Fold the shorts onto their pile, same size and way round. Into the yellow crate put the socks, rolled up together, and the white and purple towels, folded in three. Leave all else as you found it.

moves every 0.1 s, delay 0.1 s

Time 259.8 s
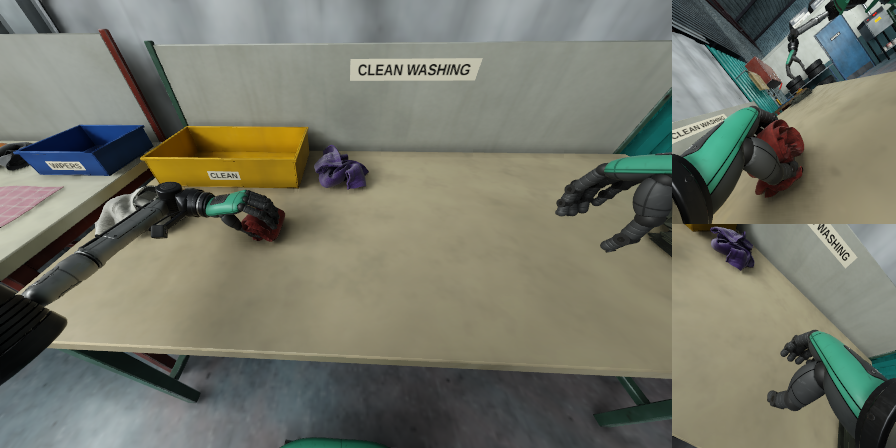C543 R598556311500600500495500600059t515510624i521584626m504584626r488585622l472587609e628510207 L458593347567574497426567504047t515484624i521422626m504421625r488421622l473420609e403564273 E503532

L499498498500500506500t501527499i500483500m500483500r500483500l500487497
L499499498500500506500t501532495i500486500m500482500r500483500l500487494
L499501497500500506500t502532492i500490500m500486500r500485499
L499503498500500506500t503528491i500493499r500492499l500492496
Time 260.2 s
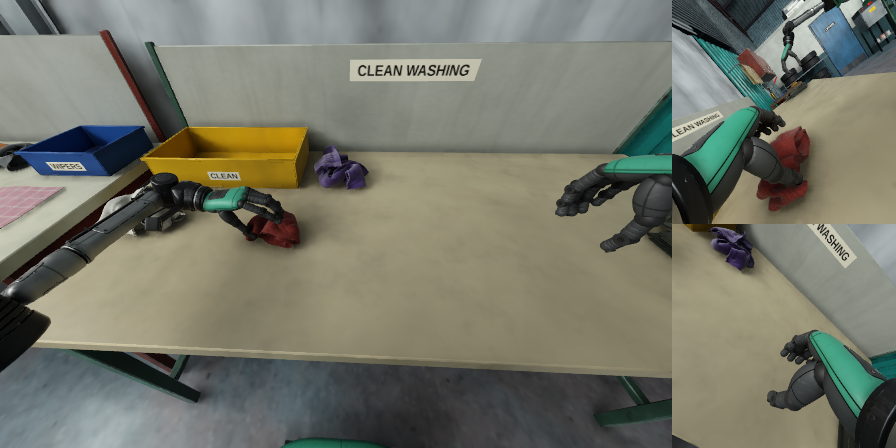C543 R598556311500600500495500600059t515510624i521584626m504584626r488585622l472587609e627510207 L457591347561579497421561505087t514501625i521400626m504399626r487400622l473403606e400561272 E503532

L498505499500499506500t503523491i500495499r500496500l499494497
L498505499499500506500t503518492r500499500
L499505499499500505500t503512494
L499503499500500505500t505506497
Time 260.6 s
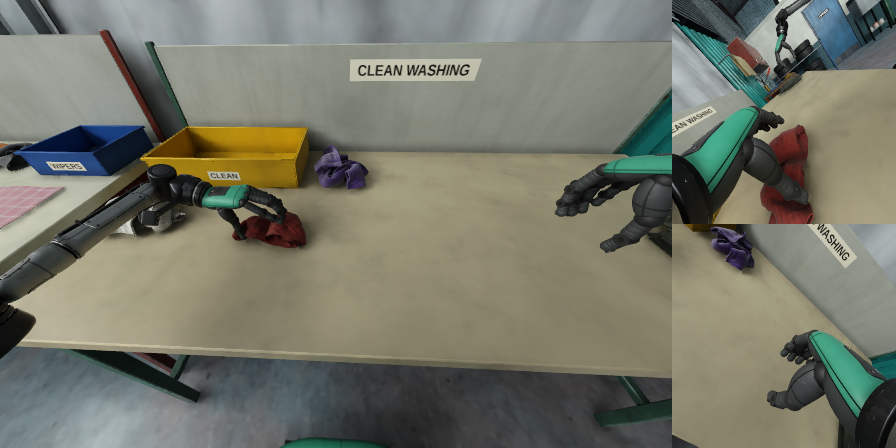C543 R598556311500600500495500600059t515510624i521584626m504584626r488585622l472587609e628510207 L457590346553585498415553505096t516522618i521396625m504394626r487393622l472396602e399559271 E503532

L500501499500500505500t504499501
L500499500500500505500t503495503
L501498500500500505500t499492505
L500498500500500505500t497491505
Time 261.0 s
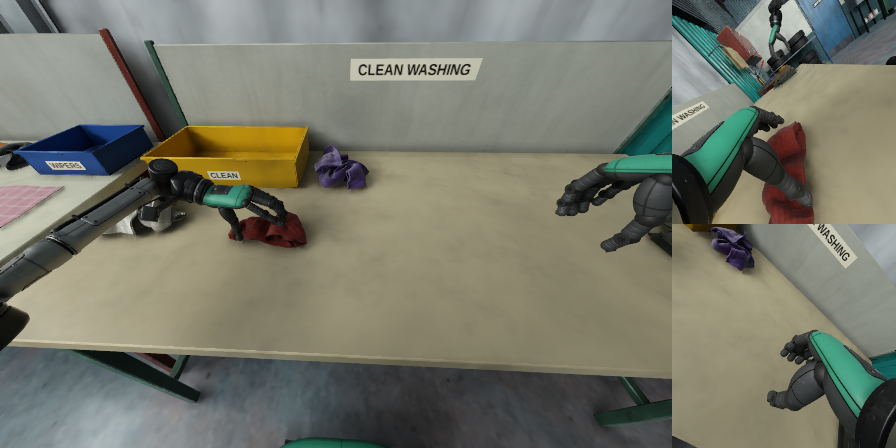C543 R598556311500600500495500600059t515510624i521584626m504584626r488585622l472587609e628510207 L457591346546589498412546505096t520522619i521396625m504394626r487393622l472396602e398558271 E503532

L500498501501500505500t495492503
L500498502501500506500
L501499502500500506500
L501499502500500506500
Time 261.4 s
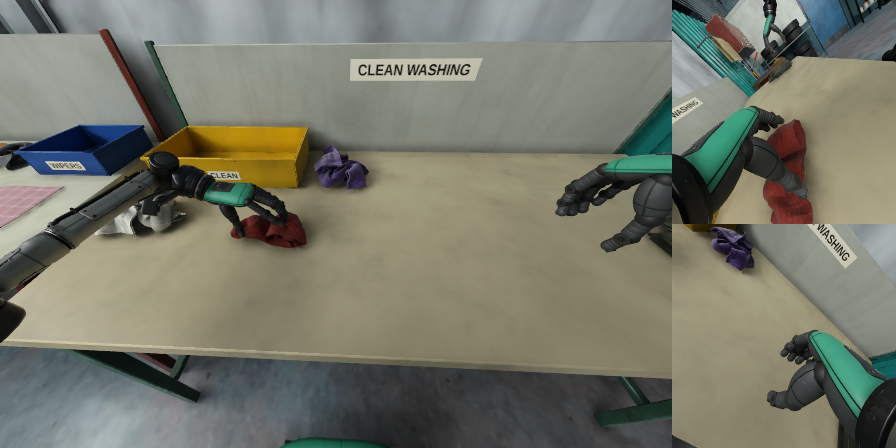C543 R598556311500600500495500600059t515510624i521584626m504584626r488585622l472587609e628510207 L456590346539592498408539505096t515513623i521396625m504394626r487393622l472396602e398556271 E503532

L501499502501500506500
L500499502501500506500
L500500502500500506500
L501499502500500505500
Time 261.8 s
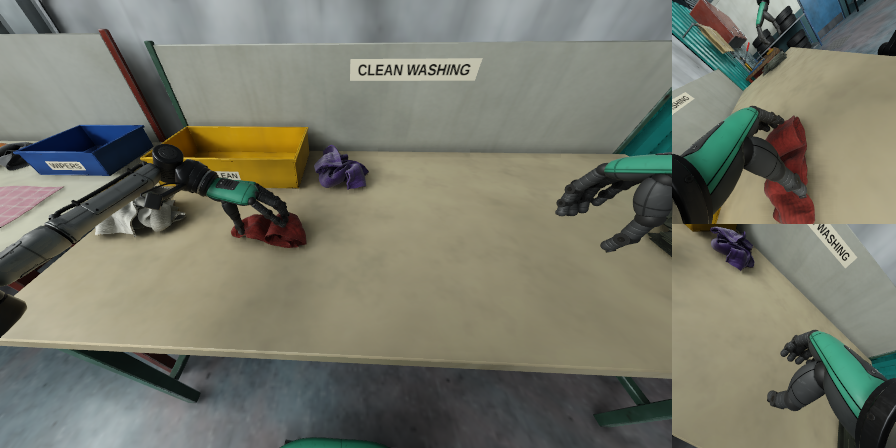C543 R598556311500600500495500600059t515510624i521584626m504584626r488585622l472587609e628510207 L456590347531595499405531505096t515513623i521396625m504394626r487393622l472396602e398554273 E503532

hold
L500500500
hold
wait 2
L501498500500499502500t500492502i500505501m500505500r500505500l500503502e498495500
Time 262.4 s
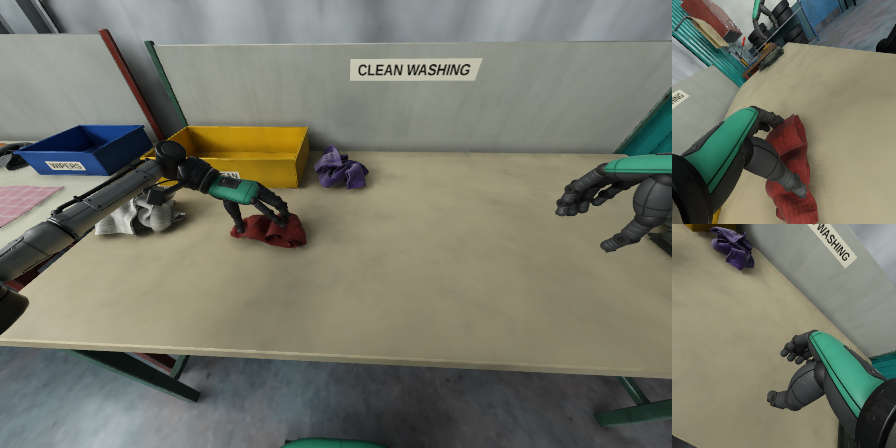C543 R598556311500600500495500600059t515510624i521584626m504584626r488585622l472587609e628510207 L456591348528596499404528505096t515513623i521396625m504394626r487393622l472396602e399553274 E503532

L502496500500498504500t500486502i500511501m500510500r500511500l500508504
L504494499500497506500t500485501i500510500m500511500r500512500l501509505
L505494499500497508500t500490500i500506499m500511500r500512500l501508504
L506492499500496509500i500507499m500512500r500512500l501508503
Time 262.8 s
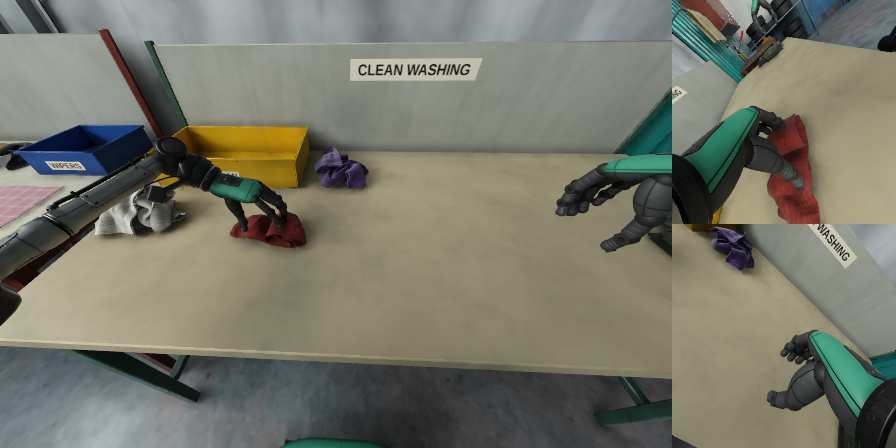C543 R598556311500600500495500600059t515510624i521584626m504584626r488585622l472587609e628510207 L457589348523597499403523503082t515501624i521407626m504403626r487403622l472402606e398551274 E503532

L507491500500495510500i500509500m500511500r500505500l500509502
L508492500500495510500t500499498i500504500m500505500r500505500l500504501
L509493499500495510500i500504500m500503500r500503500l500503500
L510494499500495510500t500495500
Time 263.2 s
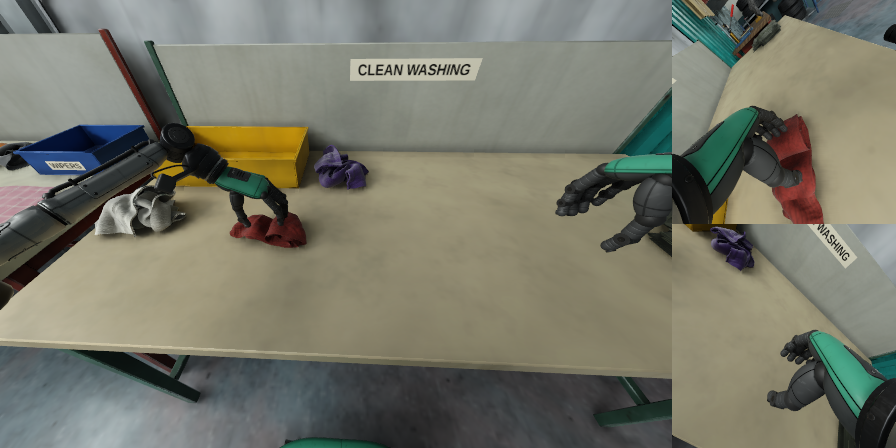C543 R598556311500600500495500600059t515510624i521584626m504584626r488585622l472587609e628510207 L459586348510600500401510497066t515496624i521415626m504415626r487413622l473413609e398548275 E503532

L510496499500495511500t500495500l500502500
L510497500500495510500m500502500
L510498500500496509500t500492500i500504500m500503500
L510499500500498506500t500499500i499500500m500500499
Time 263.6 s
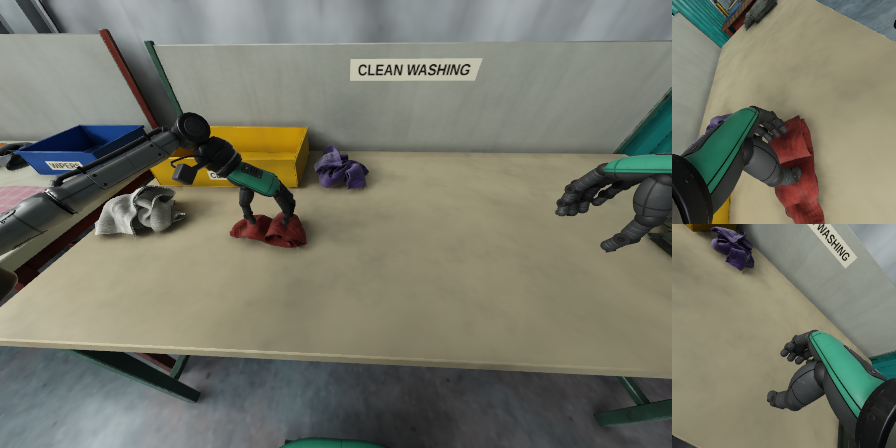C543 R598556311500600500495500600059t515510624i521584626m504584626r488585622l472587609e628510207 L462585348495600499401495489059t515491624i521417626m504417626r488416622l473414609e400546277 E503532

L512500500500499504500i500499500m500499500
L513501500
L514501501500500501500
L514502502500500501500
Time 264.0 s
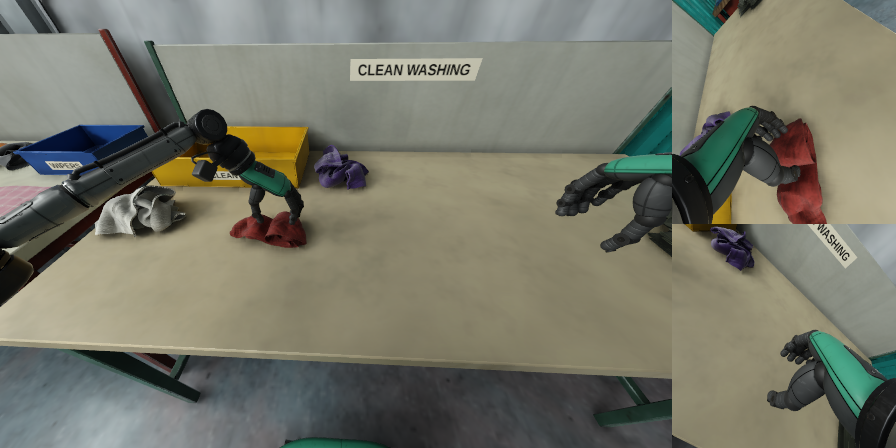C543 R598556311500600500495500600059t515510624i521584626m504584626r488585622l472587609e628510207 L467585348489599499402489487057t515489624i521417626m504417625r488416622l473414609e403545280 E503532

L514502502500500502500e509497507
L513502502e508495507
L512502502500500502500e508498506
L510503501499500503500
